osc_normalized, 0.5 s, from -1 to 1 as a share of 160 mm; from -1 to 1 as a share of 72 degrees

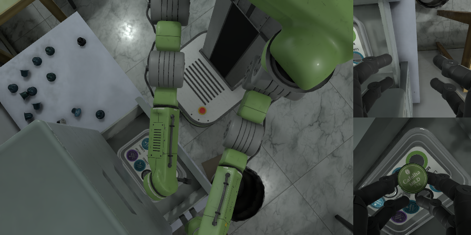R 468 232 115, -1 -1 -100, 72 69 -2, 22, tips 19 -18 147, 18 20 147, -18 13 144, -18 -12 144. L 492 425 186, 10 -1 -99, 12 99 0, 54, tips 19 35 146, 18 -35 146, -18 -35 147, -18 35 146. Base. Camera 371 177 1230, -5 -6 -100, -78 63 0

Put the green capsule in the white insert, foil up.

[0.005, 0.050, -0.087, 0.000, 0.000, 0.000, 0.88, 0.000, 0.000, 0.000, 0.000, 0.000, 0.000, 0.000, 0.000, 0.000, 0.000, 0.000, 0.000, 0.000, 0.000, 0.000, 0.000, 0.000, 0.000, 0.14, 0.000, 0.000, 0.000, 0.000, 0.000, 0.000, 0.000, 0.000, 0.000, 0.000, 0.000, 0.000, 0.000, 0.000, 0.000]
